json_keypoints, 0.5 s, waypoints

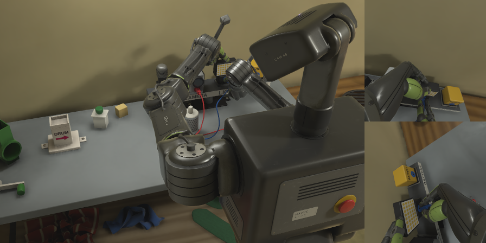R 677 -120 109, 92 18 -36, -16 -66 -74, 0, tips 7 35 123, 22 49 125, 7 45 63, -10 43 56, -22 42 51. L 711 -107 182, 19 -72 -67, -93 -35 10, 0, tips 15 -36 124, 16 -58 126, 6 -44 74, -10 -40 66, -22 -39 60. Base. Camera -517 400 926, 76 -22 -61, -28 -96 0
{"right": {"points": [567.0, -141.5, 151.6, 678.6, -113.5, 116.1, 675.4, -126.6, 101.3], "thumb": [6.9, 35.3, 123.4], "index": [22.5, 49.0, 125.3], "middle": [6.6, 45.0, 63.0], "ring": [-10.3, 42.9, 55.9], "little": [-21.8, 41.8, 51.0]}, "left": {"points": [688.0, -20.5, 262.2, 701.8, -110.1, 182.9, 720.7, -103.1, 180.8], "thumb": [15.1, -35.6, 124.4], "index": [15.8, -57.9, 125.8], "middle": [6.4, -43.9, 74.5], "ring": [-10.1, -40.3, 65.9], "little": [-21.7, -39.3, 59.6]}, "base": [0.0, 0.0, 0.000]}

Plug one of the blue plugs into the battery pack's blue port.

{"right": {"points": [575.3, -136.3, 151.9, 686.6, -107.5, 116.1, 683.5, -120.6, 101.3], "thumb": [18.5, 70.1, 108.3], "index": [23.5, 15.9, 105.7], "middle": [6.6, 44.9, 62.9], "ring": [-10.0, 42.4, 56.3], "little": [-21.3, 41.7, 51.4]}, "left": {"points": [688.4, -19.1, 245.2, 698.7, -108.7, 165.0, 722.4, -99.5, 161.8], "thumb": [14.7, -35.2, 124.3], "index": [11.8, -66.2, 127.3], "middle": [6.3, -43.4, 74.2], "ring": [-10.3, -39.9, 66.1], "little": [-21.0, -39.3, 58.9]}, "base": [0.0, 0.6, 0.000]}
